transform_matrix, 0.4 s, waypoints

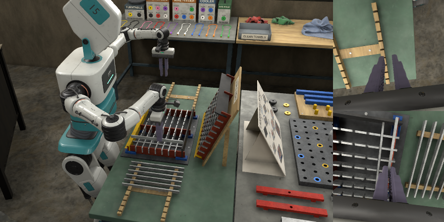R 414 -162 113, 0 -1 -100, -8 -100 1, 4. L 350 420 161, 0 0 -100, -100 7 0, 18. Base. Camera 643 -1403 1082, -13 83 -54, 99 14 -2
right matrix: 0.997 -0.079 0.002 0.414 -0.079 -0.997 -0.009 -0.162 0.003 0.009 -1.000 0.113; gripper: 0.004
left matrix: -0.075 -0.997 0.001 0.350 -0.997 0.075 0.003 0.420 -0.003 -0.001 -1.000 0.161; gripper: 0.018
base: 0.000 0.000 0.000

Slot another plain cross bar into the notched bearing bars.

right matrix: 0.997 -0.078 0.004 0.413 -0.078 -0.997 -0.003 -0.101 0.004 0.003 -1.000 0.102; gripper: 0.000
left matrix: -0.075 -0.997 0.002 0.350 -0.997 0.075 0.005 0.420 -0.005 -0.002 -1.000 0.162
